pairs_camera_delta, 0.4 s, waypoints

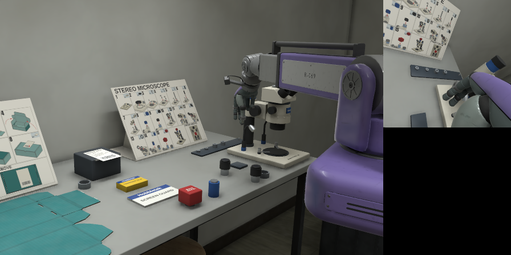R 171 -32 1516, -2 97 24, -10 -24 96, 53, tips 15 14 122, 24 83 123, 6 82 123, -9 32 78, -19 32 71. Base. Camera 530, 3 -97 -24

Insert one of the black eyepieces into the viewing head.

position x=-46 y=+87 z=-21 rotation rx=+0.2 ry=-6.6 rz=-1.4 grip=-7 thumb thumb_x=+0 thumb_y=+3 thumb_z=-1 index index_x=+0 index_y=-6 index_z=+0 middle middle_x=+0 middle_y=-5 middle_z=-1 ring ring_x=+0 ring_y=-1 ring_z=-1 little little_x=+1 little_y=+0 little_z=+0 | base forward=+0 left=+0 turn_left=+0.0
